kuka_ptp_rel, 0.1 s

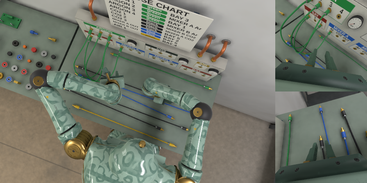R joints 110 -2 -122 87 -124 122 -49, 458 -96 875, 1 -64 -77, -100 -1 0, 26. L joints 129 50 -110 140 -152 116 -104, 455 241 1028, 57 28 -77, 44 -90 0, 28. Torso joints 266. Base. Camera 254 35 2072, 15 5 -99, 35 -94 0

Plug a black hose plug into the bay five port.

R: PTP_REL {A1 -1.23, A2 0.82, A3 -0.69, A4 0.20, A5 -0.73, A6 -1.19, A7 0.76}
L: PTP_REL {A1 -0.02, A2 -0.15, A3 0.02, A4 -0.09, A5 0.03, A6 0.03, A7 0.02}
